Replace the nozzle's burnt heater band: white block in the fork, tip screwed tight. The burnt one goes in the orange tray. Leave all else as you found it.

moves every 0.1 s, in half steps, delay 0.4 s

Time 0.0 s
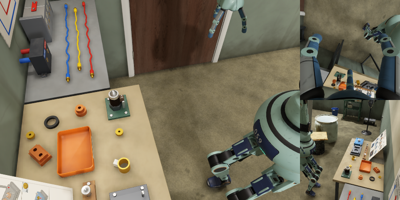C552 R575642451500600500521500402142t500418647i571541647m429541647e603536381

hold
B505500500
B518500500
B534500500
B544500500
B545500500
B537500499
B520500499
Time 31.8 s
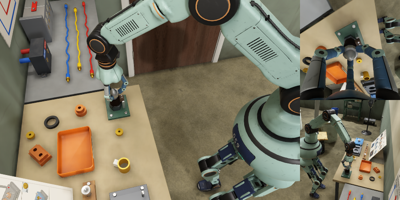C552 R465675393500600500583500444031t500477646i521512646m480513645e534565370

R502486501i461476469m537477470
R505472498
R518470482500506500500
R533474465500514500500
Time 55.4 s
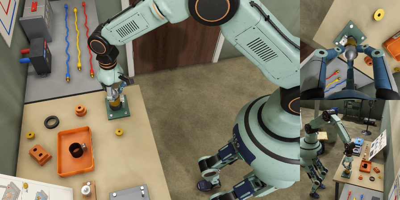C552 R465676393500600500403500477032t500478646i521512646m479513646e534566370

R499502502500618500500
R499502502500618500500
R498502504500618500500i459478467m539477468
R498502504500618500500
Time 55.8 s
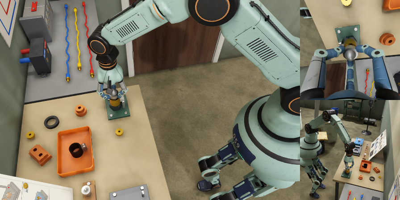C552 R465676393500600500421500561032t500477646i521512646m479513646e534566370

R501502503500616500500
R501502503500616500500
R501502503500616500500
R503502504500618500500
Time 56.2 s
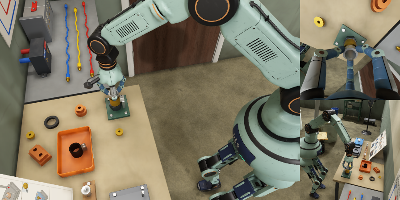C552 R465676393500600500509500600032t500477646i521512646m479513646e534566370

R504502502500610500500
R504502502500568500500
R504502502498524499500
hold
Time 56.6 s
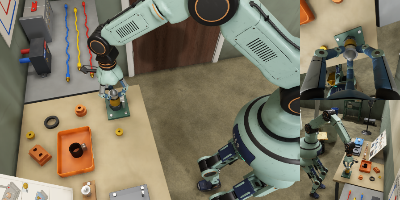C552 R465676393499600500582500557032t500477646i521512646m479513646e534565370

R504502502501500498500
hold
hold
R504502502500496500500t500526487i467482478m532483479
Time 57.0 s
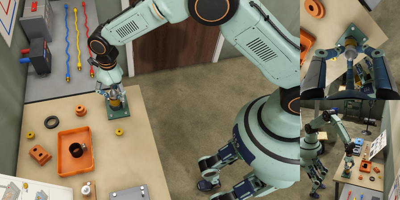C552 R465676393500600500592501539032t500477646i521512646m479513646e534566370

R504502502500494500500t500509497i487493495m512493495
R504502502500492500500t500499500i501500500m499500500
R504504502500484500500t500497500i503501500m498502500
R503504499500446500500t500496499i505502500m497503500
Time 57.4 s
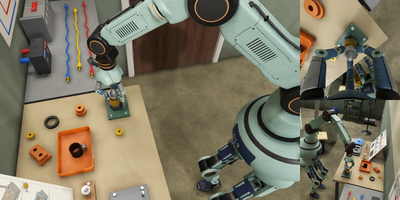C552 R465676393500600500592500540032t500477646i521513646m479513646e534566370

R503502499500404500500t500494499i507504500m495505500
R500500500500386500500t500494500i505503500m496503500
R500498500500384500500
R500500500500384500500t500498501i501500500m499500500
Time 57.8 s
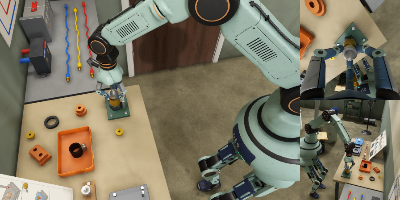C552 R465676393500600500582500557038t500473646i523514646m476514646e534566370

R500500500500384500500
R500500500500384500500t500501500
R500500500500382500500t500501500
R500500500500384500500
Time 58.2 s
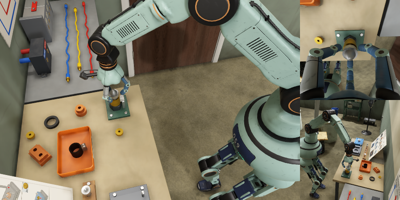C552 R465676393500600500509500600049t500467646i528516646m472516646e534565370

R499500502500386500500
R499500502500384500500
R500500500500384500500
R500500500500384500500
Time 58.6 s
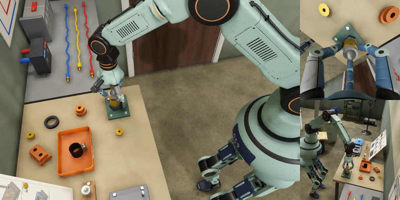C552 R465676393500600500422500563049t500468647i528516646m472516646e534565370

R500498500502384501500
R500500500502384501500
R501500498500384500500
R500500500500384500500
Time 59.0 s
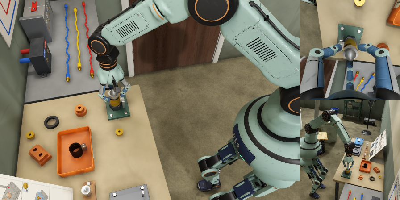C552 R465676393500600500400500491049t500468647i528516646m472516646e534566370

R500500500500384500500
R500500500500384500500
R498500499500386500500
R500500500502384501500
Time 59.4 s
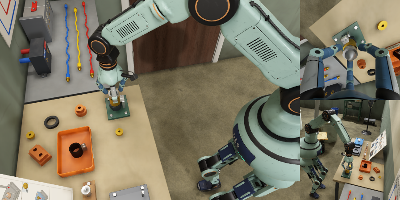C552 R465676393500600500453500412049t500468647i528516646m472516646e534565370

R500500500502384501500t500505500i496498500m504498500
R500498500500384500500
R500500500500392500500t500505500i496498500m504498500
R500500500500432500500t500505500i496498500m504498500
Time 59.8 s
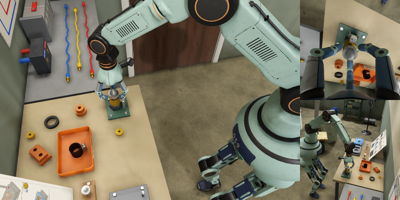C552 R465676393500600500527500404049t500468647i528516646m472516646e534566370

Rt500505500i496498500m504498500
Rt500501500i496498500m504498500
Rt500499499i496498500m499500500
R500500500500508500500t500510496i490494496m510494496
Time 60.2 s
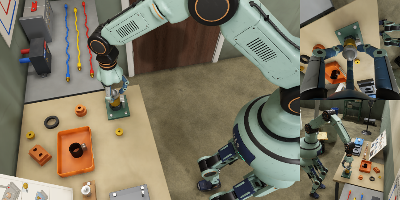C552 R465676393500600500584500446039t500473647i524514646m476514646e534566370

R500502500500548500500t500524489i475485485m526485485
R500502500500594500500t500528487i470483480m531482480
R500500500500614500500t500528486i469482479m531481479
R500500500500618500500t500530483i465481475m534478475
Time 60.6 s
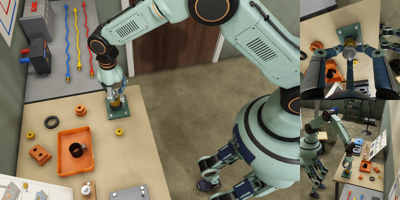C552 R465676393500600500584500446036t500474646i522512647m477513647e534566370

R500500500500618500500t500533480i462479470m537476470
R500500500500618500500t500534479i461478468m538475468
R500500500500618500500t500533480
R500498500500616500500
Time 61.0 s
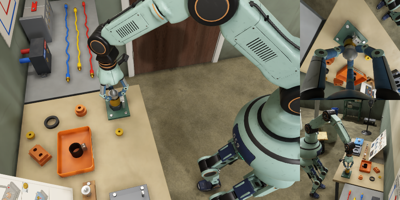C552 R465676393500600500510500401032t500477646i521512646m479513646e534566370

R500498500498618499500
R500500500498618499500
R500498500500618500500
R500498500500618500500
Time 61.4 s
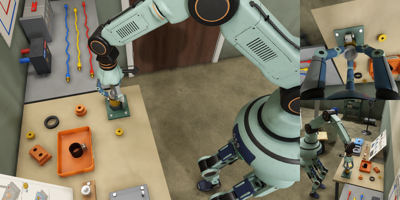C552 R465676393500600500438500422032t500477646i520512646m479513646e534566370

R500500500500618500500
R499498502500616500500
R499498502500618500500
R502498501500618500500
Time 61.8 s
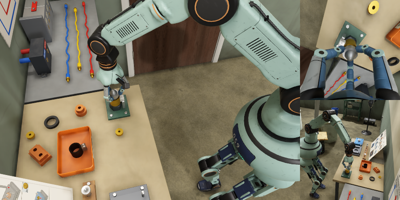C552 R465676393500600500400500499032t500477646i521512646m479513646e534566370

R502498501500618500500
R501498503500618500500
R502498501500618500500
R502498501500618500500
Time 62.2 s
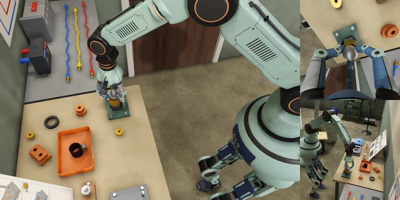C552 R465676393500600500436500577031t500477646i521512646m480513646e534566370

R502498501500618500500
R502498501500616500500
R502498501500616500500
R502498501500610500500t500526486i468483478m530479479
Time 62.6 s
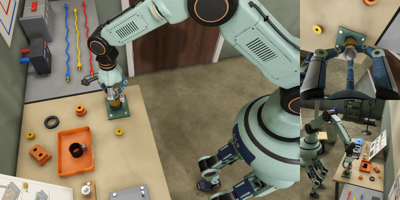C552 R465676393500600500520500598031t500477646i521512646m480513646e534566370

R502498501500566500500t500509497i488494495m511492495
R502498501500518500500t500499500i501500500m500501500
R502498501500498500500t500497500i503501500m498502500
R502500501500486500500t500496500i504502500m496503500
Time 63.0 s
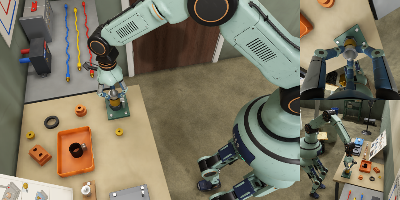C552 R465677393500600500587500549032t500477646i521512646m480513646e534566370

R500500500500446500500t500494500i506504500m494503500
R501500498500406500500t500494500
R501500498500388500500t500496500i503502500m497501500
R500500500500384500500t500499500
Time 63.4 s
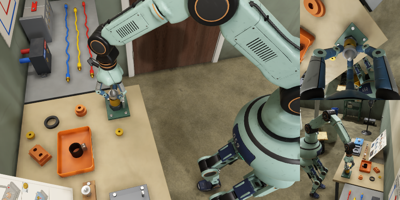C552 R465676393500600500589500545038t500472646i523513646m477515646e534566370

R499500502500384500500
R500502500500384500500
R500502500500382500500
R500500500500384500500
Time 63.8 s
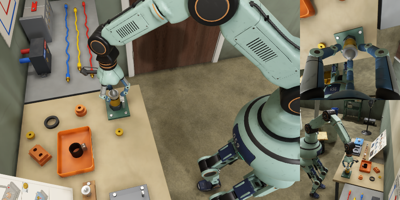C552 R465676393500600500521500598049t500467646i528516646m472517646e534566370

R500500500500386500500
R500500500500382500500
R500500500500382500500
R500500500500386500500
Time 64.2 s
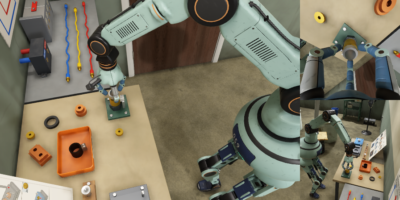C552 R465676393500600500438500579048t500468646i528516646m472517646e534566370

R500500500500384500500
R500500500500384500500
R500500500500384500500
R500500500500386500500
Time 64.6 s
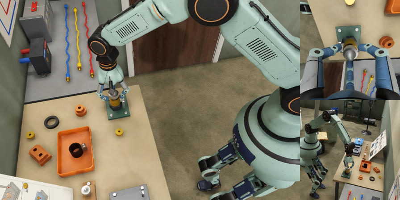C552 R465677393500600500401500513048t500468646i528516646m472517646e534566370

R500500500500384500500
R500500500500384500500
R500500500500384500500
R500500500500384500500
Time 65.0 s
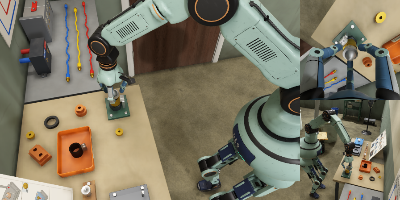C552 R465677393500600500435500424048t500468646i528516646m472517646e534566370

R500500500500384500500
R500500500500384500500t500505500i496498500m503497500
R500500500500384500500
R500500500500392500500t500505500m503498500
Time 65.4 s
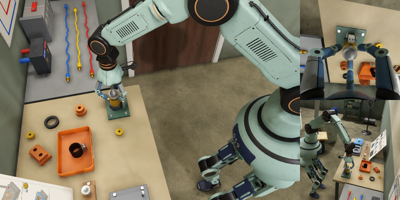C552 R465677393500600500506500400048t500468646i528516646m472517646e534566370

R500500500500432500500t500505500i496498500m504498500
Rt500505500i496498500
Rt500499500m504498500
Ri496498500m499500500
